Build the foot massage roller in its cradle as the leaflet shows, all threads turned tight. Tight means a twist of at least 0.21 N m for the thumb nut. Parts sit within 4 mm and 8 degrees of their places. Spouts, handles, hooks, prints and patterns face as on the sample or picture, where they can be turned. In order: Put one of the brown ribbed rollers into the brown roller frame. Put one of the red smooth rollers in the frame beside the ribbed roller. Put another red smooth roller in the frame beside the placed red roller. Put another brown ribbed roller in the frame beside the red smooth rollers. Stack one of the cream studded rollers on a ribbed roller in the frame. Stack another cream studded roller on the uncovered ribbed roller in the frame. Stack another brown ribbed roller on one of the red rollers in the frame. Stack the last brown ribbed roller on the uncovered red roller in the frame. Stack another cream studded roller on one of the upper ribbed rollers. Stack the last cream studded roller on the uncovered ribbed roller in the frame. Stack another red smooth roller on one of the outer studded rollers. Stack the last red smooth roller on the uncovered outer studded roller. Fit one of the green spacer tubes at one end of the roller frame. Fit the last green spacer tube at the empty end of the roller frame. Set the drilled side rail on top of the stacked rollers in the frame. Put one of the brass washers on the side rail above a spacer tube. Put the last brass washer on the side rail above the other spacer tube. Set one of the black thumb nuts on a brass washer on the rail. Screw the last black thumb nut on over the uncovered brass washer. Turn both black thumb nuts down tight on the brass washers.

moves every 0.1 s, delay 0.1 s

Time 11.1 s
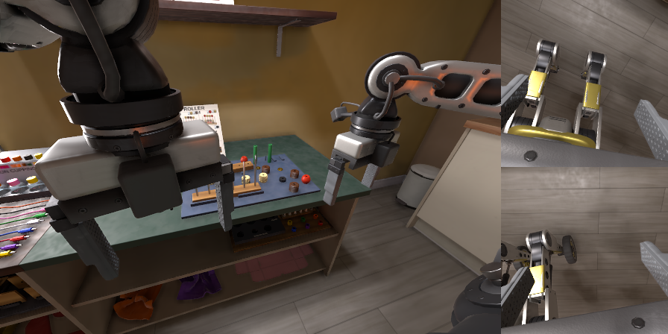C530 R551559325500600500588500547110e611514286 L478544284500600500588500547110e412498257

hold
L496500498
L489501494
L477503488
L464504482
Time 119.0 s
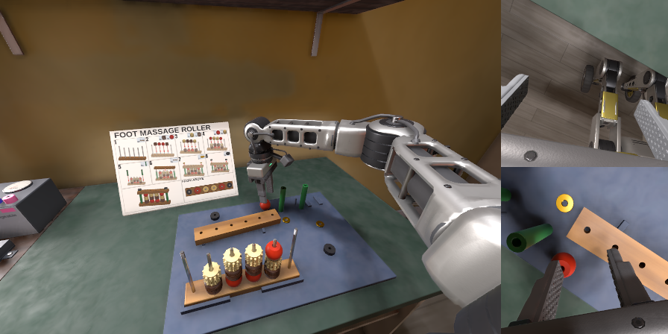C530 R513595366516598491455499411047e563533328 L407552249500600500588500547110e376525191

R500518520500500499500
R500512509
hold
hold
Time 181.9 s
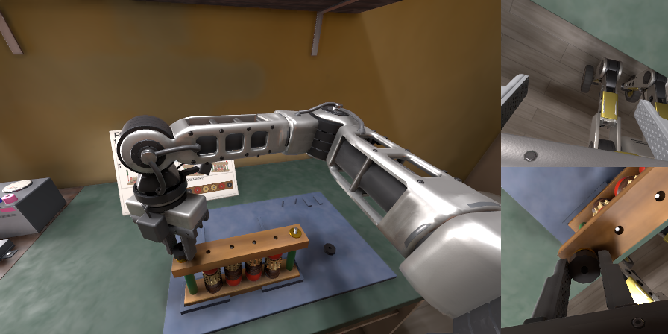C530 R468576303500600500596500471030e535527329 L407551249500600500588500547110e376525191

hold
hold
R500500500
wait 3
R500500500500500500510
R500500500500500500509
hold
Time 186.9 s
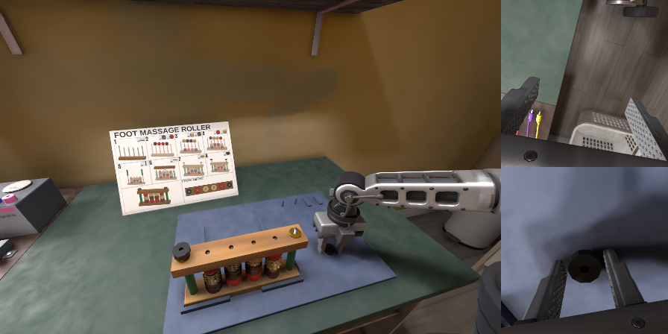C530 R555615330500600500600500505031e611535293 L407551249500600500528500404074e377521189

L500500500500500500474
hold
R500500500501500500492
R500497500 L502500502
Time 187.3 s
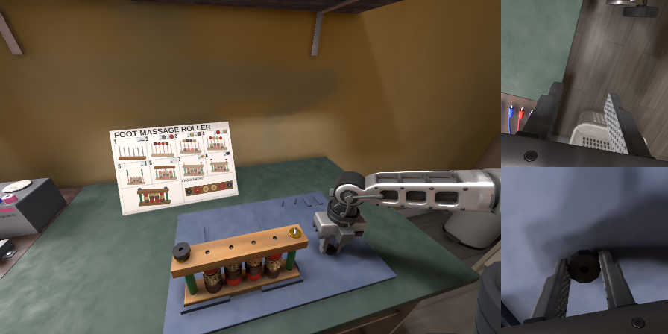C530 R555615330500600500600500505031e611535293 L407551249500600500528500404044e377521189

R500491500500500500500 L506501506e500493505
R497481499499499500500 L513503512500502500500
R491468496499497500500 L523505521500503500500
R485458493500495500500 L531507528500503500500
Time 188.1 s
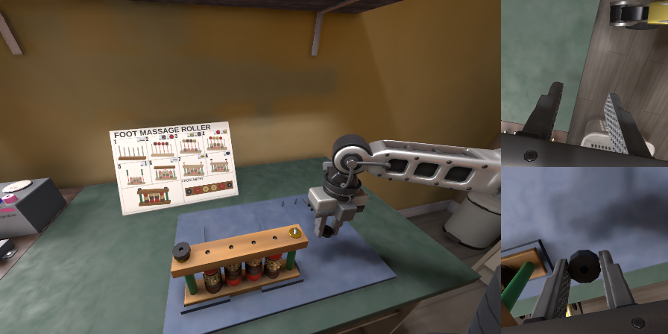C530 R545589325500600501599500517030e611534294 L427556267500600499522500402044e378511212

R471454487500491500500 L537508534501504499500
R470456486500491500500 L537508534500503500500
R469459486499491500500e471485529 L538508535500503500500
R472466487499491500500e474482525 L538508535501504500500
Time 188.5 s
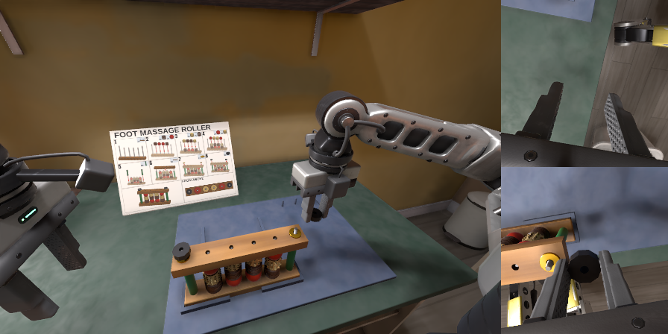C530 R530568319500600500595500532030e599532309 L446560283500600499516499401044e390505239

R478479490500493500500 L537508535501504500500
R485492493500495500500 L536509534501503499500
L535510532501503499500
R498500499 L529511527501503500500
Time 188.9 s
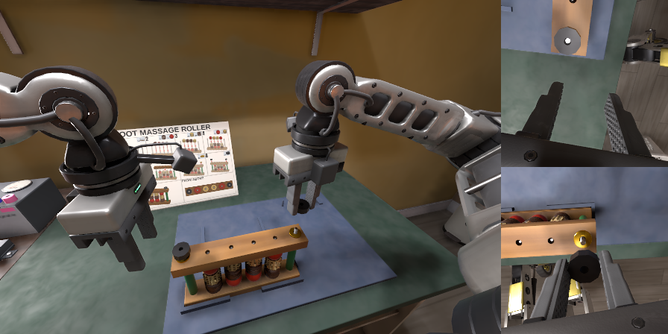C530 R524561316501600500592499539030e593528314 L460563296500600500512500401044e400505252

L519511518500502500500
L509509509
L503505504
hold
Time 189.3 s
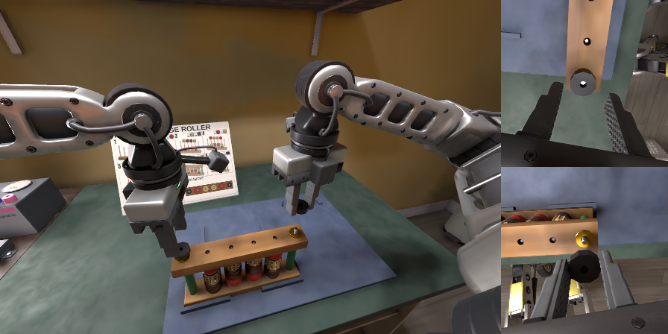C530 R524561316500600500592500539030e592528314 L467567303500600499509499400044e409508261

hold
hold
R500508501 L499504500
R500517501 L499510500
R500524501 L499516500
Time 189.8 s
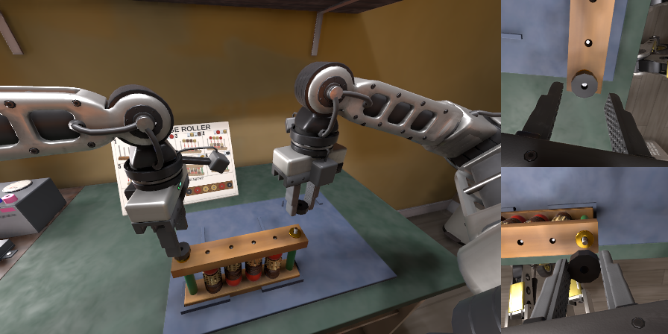C530 R524563316500600500592500539030e593528314 L467568303500600500509500400044e409508261

R500525500 L499519499
R500519500 L499516499
R500510500 L500509500
R500504500 L500504500
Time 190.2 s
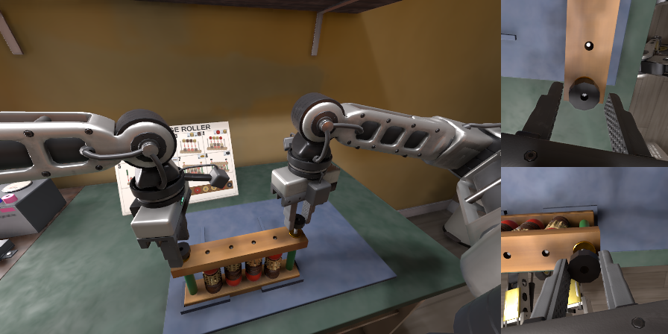C530 R524572316500600500592500539030e594532313 L467575303500600500509500400044e409511262

hold
hold
hold
R500501500
R500503500
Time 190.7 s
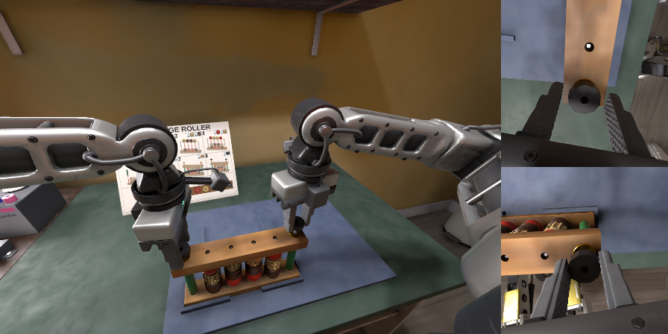C530 R524573316500600500592500539030e594532313 L467576303500600500509500400044e408512262

R501504499
R500504500
R500504500
R500504500
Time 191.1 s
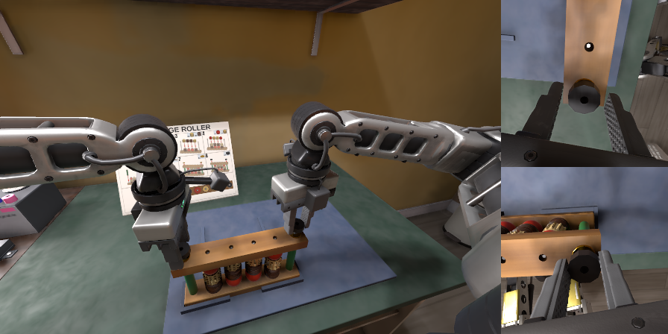C530 R524575316500600500592500539030e595532313 L467576303500600500509500400044e408512262

R500504500
R500504500
R500503500
hold
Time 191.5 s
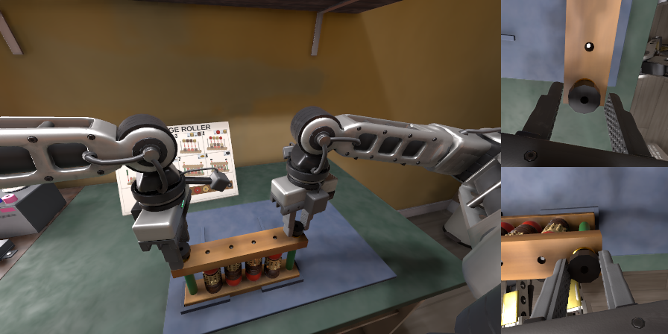C530 R524577316500600500592500539030e595533313 L467576303500600500509500400044e408512262

hold
R500502500500500500490 L500500500500500500477
hold
hold
hold
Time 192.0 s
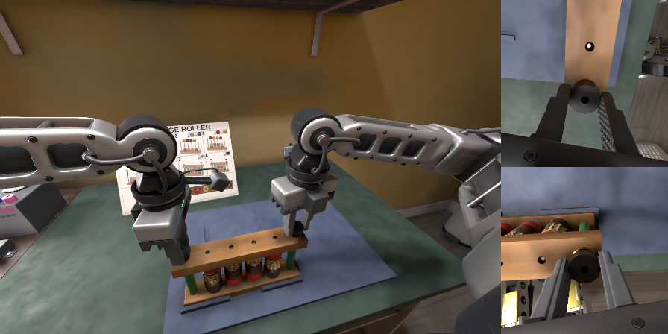C530 R524577316500600500592500539030e595533313 L467576303500600500509500400029e408512262

R500502500500512500500 L500500500500512500500
R500502500500534500500 L500500501500534500500
R500502500500549500500 L500500501500548500500
R500502500500554500500e501498499 L500500500500553500500
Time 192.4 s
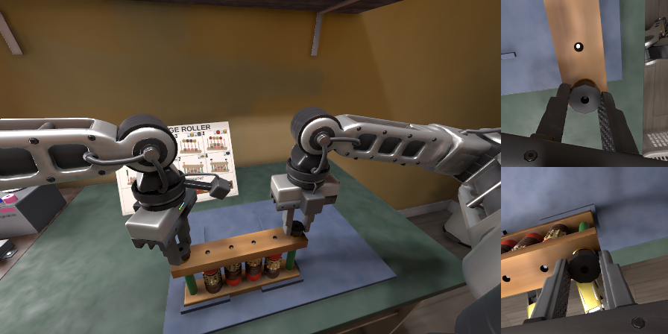C530 R524577316500600500600500508030e595533313 L467576303500600500477500403029e408513262

R500502500500547500500 L500500500500546500500
R501502500500533500500 L500500500500532500500
R501502500500522500500 L500500500500521500500
R501502500500519500500 L500500500500518499500
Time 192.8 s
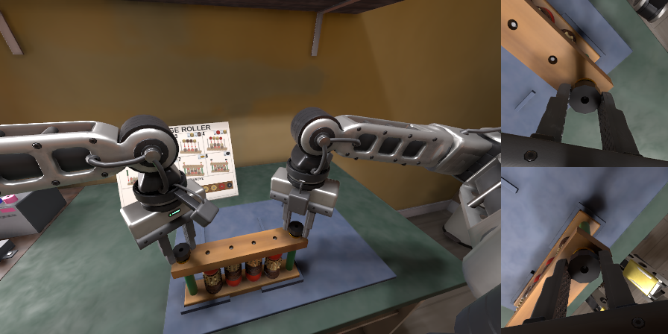C530 R524577316500600500587500451030e595533312 L467576303500600500427500432029e408516263

R501502500500519500500 L499500500500518499500
R501502500500519500500 L499500500500517500500
R501502500500518500500 L499500499500517500500
R501502500500518500500 L499500499500518500500
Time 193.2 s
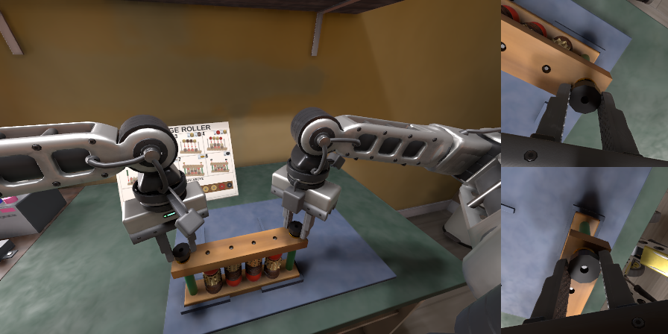C530 R524577316500600500570500429030e595533312 L467576303500600500411500454029e407518263

R501502500500519500500 L499500500500518500500
R501502500500519500500 L499500500500517500500
R501502500500519500500 L499500500500517500500
R501502500500518500500 L499500499500518500500
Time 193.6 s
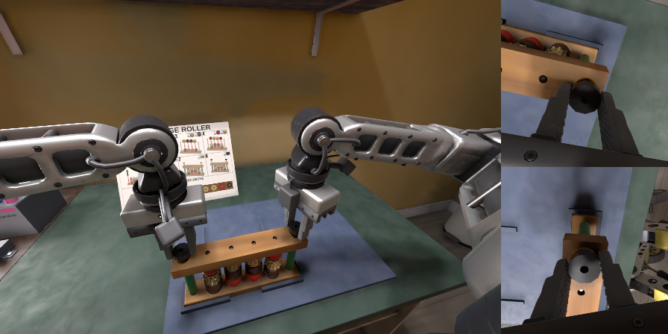C530 R524577316500600500549500413030e595533312 L467576303500600500402500479029e407519263

R501502500500518500500e501497498 L499500500500518500500
R501502500500519500500 L499500500500517500500
R501502500500519500500 L499500500500517500500
R501502500500518500500 L498500500500518500500
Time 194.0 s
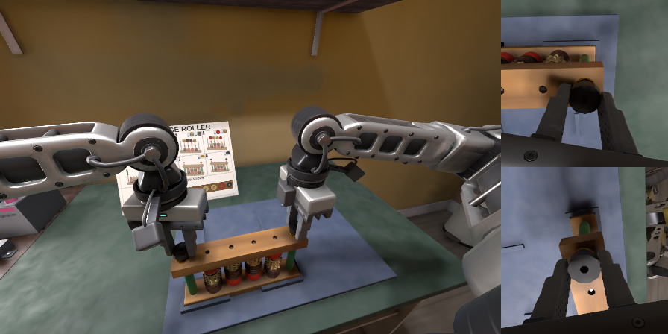C530 R524576316500600500520500402030e595532312 L467576303500600500400500509029e407520264

R501502500500518500500 L498500500500518500500
R501502500500519500500 L498500500500517500500
R501502500500527500500 L498500500500525500500
R501502499500541500500 L498500500500539500500e498501499
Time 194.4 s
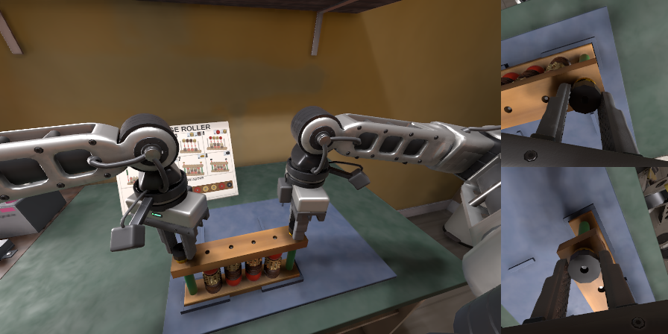C530 R523576316499600500489500401030e595532312 L467576303500600500408500539029e407521264

R501502499500551499500 L498500500500550500500
R501502499500555499500 L498500500500553500500
R500502499500547500500 L498500500500545500500
R500502499500533500500 L498500500500531500500
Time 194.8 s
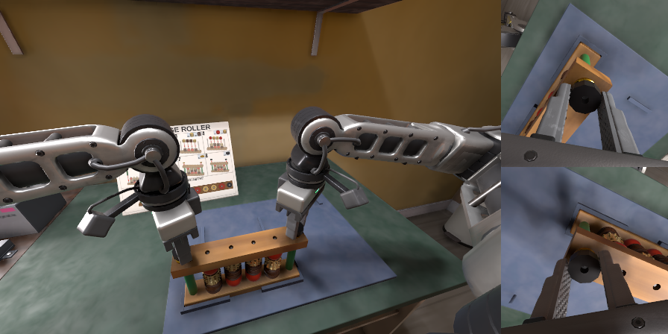C530 R523577316500600501430500429030e595532312 L468576303500600500451500587029e407522264

R500502499499522500500 L498500500500522500500
R500502499499519500500e500497499 L498500501500518500500
R500502499500519500500 L497500501500517500500
R500502499499518500500 L497500501500517500500
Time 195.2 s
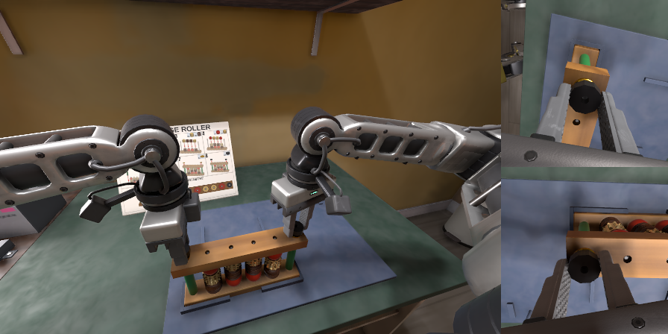C530 R523577316500600501409500459030e595531312 L468576303500600500485500599029e407524264

R500502499499526500500 L497500501500525500500
R500502499499541500500 L498500501500540500500
R500502499499543500500 L498500501500542500500
R500502499499532500500 L498500501500531500500
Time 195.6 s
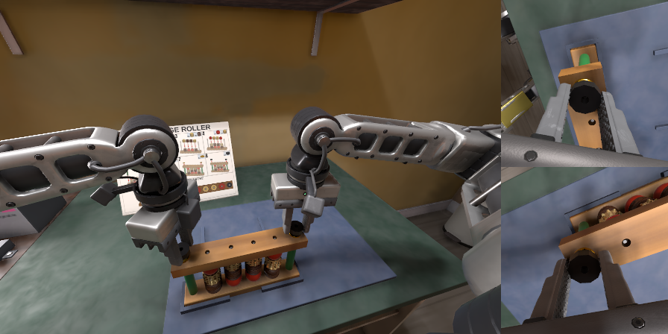C530 R524577316500600501400500502030e595531312 L468576303500600500529500596029e407525264

R500502499499523500500 L498500501500521500500
R500502499500519500500 L498500501500518500500
R500502499500518500500 L498500501500517500500
R500502499499518500500 L498500501500517500500
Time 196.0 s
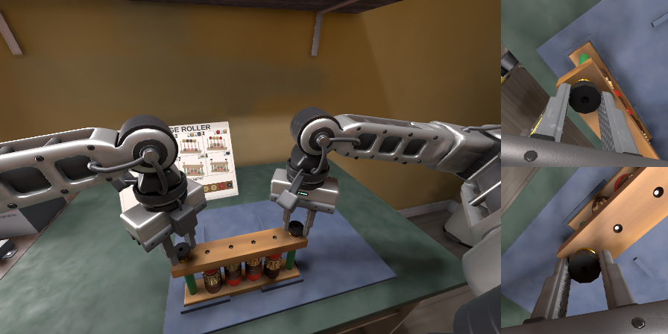C530 R524577316500600501406500535030e595531312 L468576303500600500559500581029e407526265

R500502499499519500500 L498500501500517500500
R500502499500519500500 L498500501500517501500
R500502499500518500500e501497499 L498500501500517501500
R500502499499518500500 L499500501500518500500
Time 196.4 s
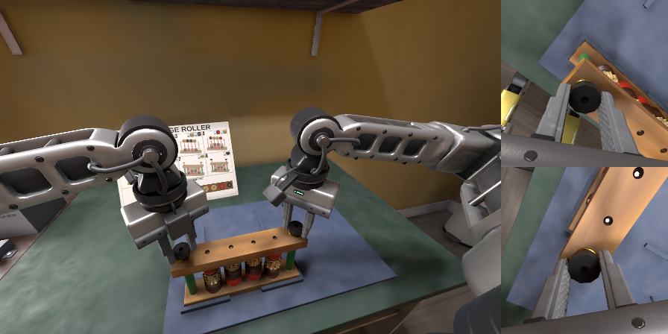C530 R524577316500600501419500559030e595532313 L468576303500600500578500563029e407527265

R500502499499518500500 L499500501500518500500
R500502499500518500500 L499500501500517500500
R500502500500527500500 L499500501500525500500
R500502500499541501500 L499500501500540500500
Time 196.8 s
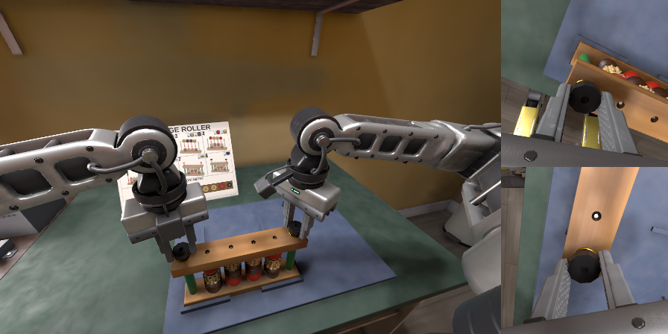C530 R524577316500600501439500579030e595531312 L467576303500600500592500539029e407527265

R500502500500539501500 L499500501500550500500
R500502500500521500500 L499500501500553500500
L500500501500545500500
L500500501500531500500
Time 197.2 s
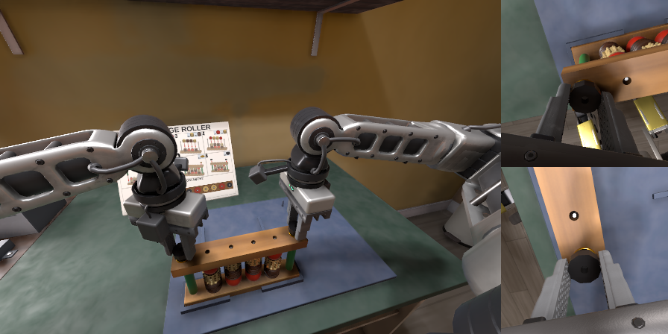C530 R524577316500600500476500597030e595531312 L467576303500600499595500469029e407529265

L500500501500522500500
L500500501500519500500
L500500501501518500500
L501500500501517500500
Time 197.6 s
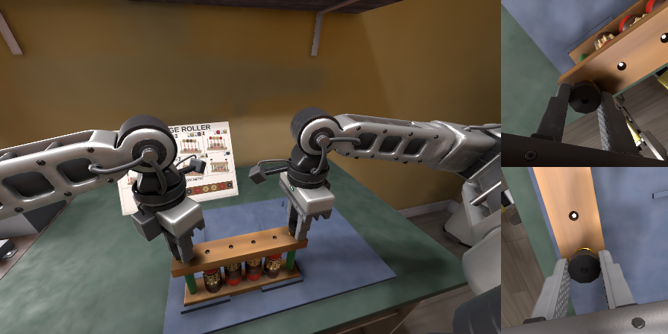C530 R524577316500600500477500597030e595531312 L467576303500600499579500439029e407530265

L501500500500513500500
L501500500500507500500
hold
hold
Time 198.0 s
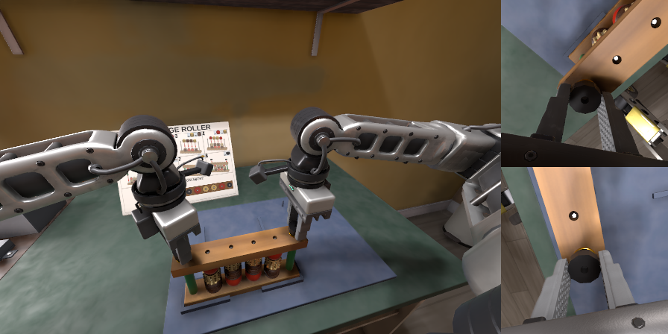C530 R524577316500600500477500597030e595531312 L467576303500600500568500427029e407530265

R500500500
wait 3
R500500500500500500510 L501500500500500500510
R500500500500500500509
R500500500500499500500 L500500500500498500500
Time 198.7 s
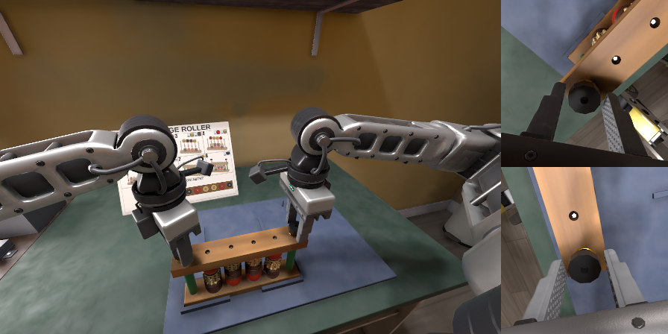C530 R524577316500600500477500597040e595531312 L467576303500600500568500427039e407530265

R500501500500482500500 L500500500500481500500
R500502500500459500500 L500500500500459500500
R500501500500447500500 L500500500500447500500
R500500500500445500500 L499500500500445500500
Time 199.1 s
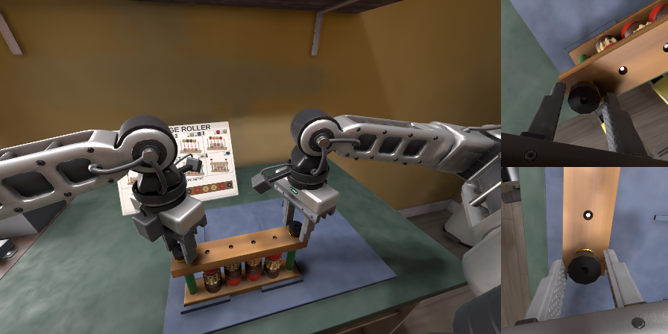C530 R524577316500600500433500574039e595532312 L467576303500600500595500469039e407529265

R500500500500444500500 L500500500500445500500
R500501500500444500500e499500500 L500501500500444500500
R500500500500444500500 L500501500500444500500
R500500500500444500500 L500500500500445500500
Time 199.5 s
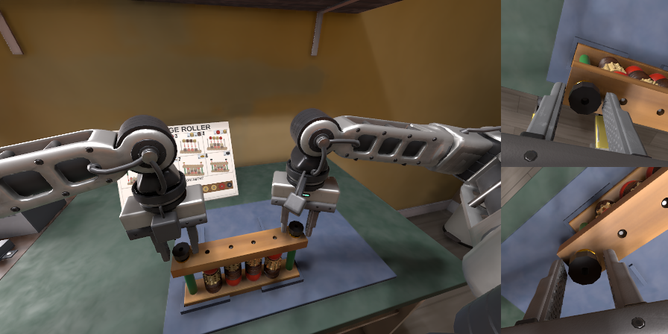C530 R524577316500600500401500511039e595532312 L467576303500600500592500540039e406528265

R500500500500444500500 L500500500500445500500
R500500500500444500500e499499500 L500500500500444500500
R500500500500444500500 L500500500500444500500
R500500500500444500500 L500500500500445500500
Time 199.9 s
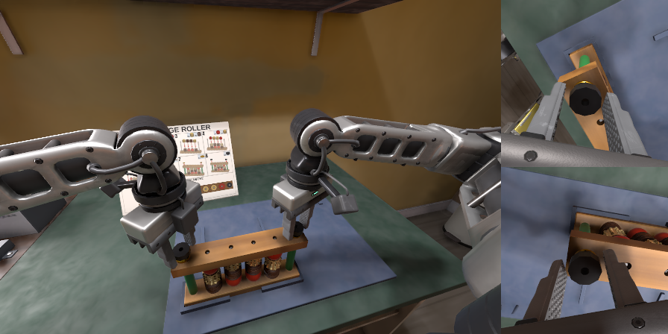C530 R524577316500600500426500433039e595533312 L467576303500600500532500595039e406527264

R500500500500444500500 L500500500499445500500
R500500500500444500500 L500500500500444500500
R500500500500444500500e501499499 L500500500500444500500
R500500500500444500500 L500500500500444500500e501491499
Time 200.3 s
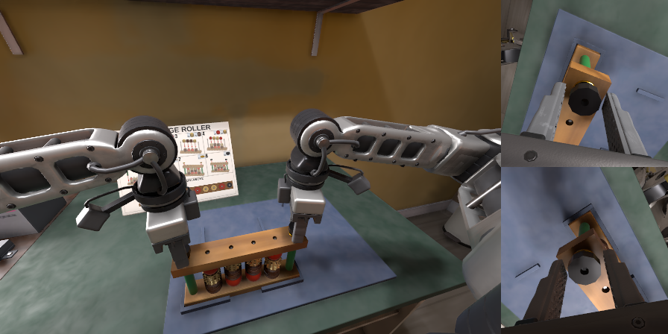C530 R524577316500600500500500400039e595533313 L467577303500600500452500588039e407526264

R500500500500445500500 L500500500500445500500
R500500500499445500500 L500500500500445501500
R500500500500444500500 L500500500500444500500
R500500500500444500500 L500500500500444500500
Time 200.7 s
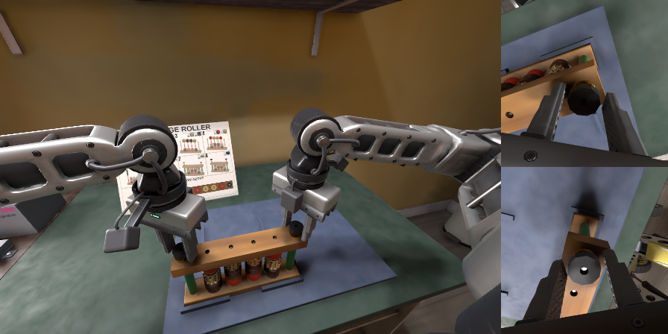C530 R524577316500600500574500432039e595533313 L467576303500600500403500524039e407522264

R500500500500444500500e500498499 L500500500500445500500
R500500500500444500500 L500500500500445500500
R500500500500444500500 L500500500500444500500
R500500500500444500500 L500500500500444500500
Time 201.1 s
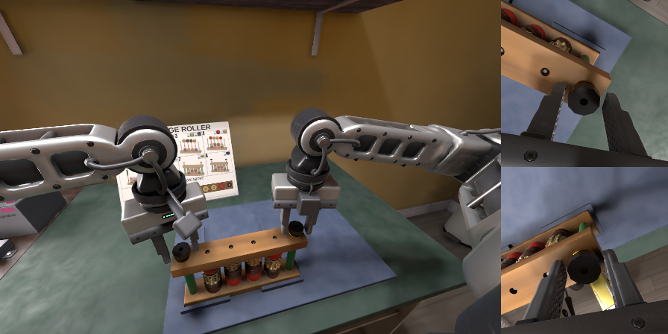C530 R524577316500600500600500510039e595533312 L467576303500600500417500444039e407520263

R500500500500444500500 L500500500500445500500
R500500500500444500500 L500500500499445500500
R500500500500444500500e500499499 L500500500499444500500
R500500500500446500500 L500499500500446501500
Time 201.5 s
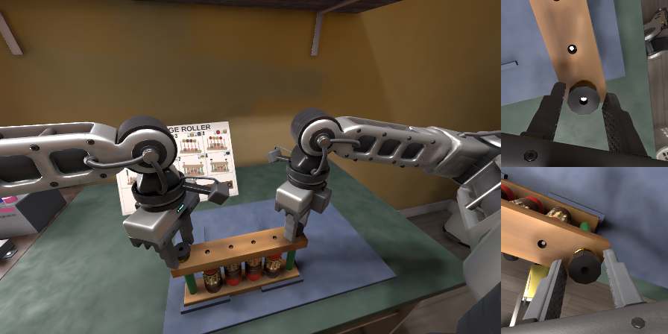C530 R524577316500600500559500580039e595534313 L467576303500600499485500401039e407517263

R500500500500463500500 L500500500500463501500
R500501500500485500500 L500500500500485500500
hold
L500500500
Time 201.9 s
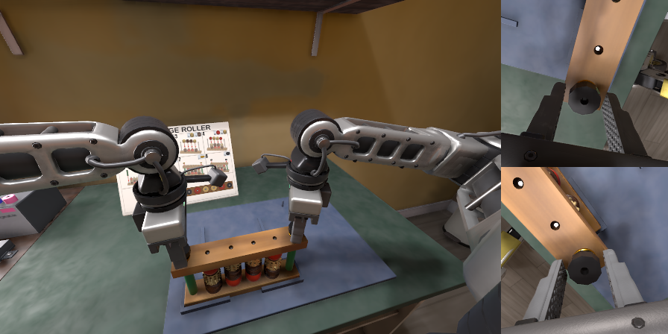C530 R524578316500600500520500598039e595534313 L467577303500600500529500404039e408515263

R501500500500500500482 L500500500500500500482
hold
hold
hold
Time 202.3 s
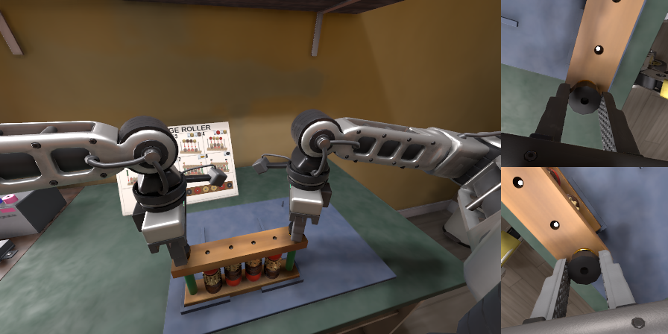C530 R524578316500600500520500598031e595534312 L467577303500600500529500404030e408515263

R500500500500502500500 L500500500500502500500
R500500500500519500500 L500500500500519500500
R500500500500541500500 L500500500500541500500
R500500500500553499500 L500500500500553500500
R500500500500555500500e500497500 L500500500500555500500e500505501
